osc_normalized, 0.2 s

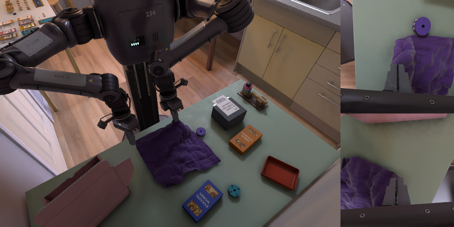R 372 -173 88, 35 3 -94, -81 -49 -32, 2. L 337 40 94, 23 12 -97, 95 17 25, 2. Base. Camera 847 -184 805, -59 23 -77, 40 92 -3

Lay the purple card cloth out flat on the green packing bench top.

[-0.086, 0.020, -0.070, 0.098, 0.011, 0.031, 0.90, -0.085, 0.034, -0.061, 0.055, 0.004, 0.005, 1.00, 0.000, 0.000, 0.000]
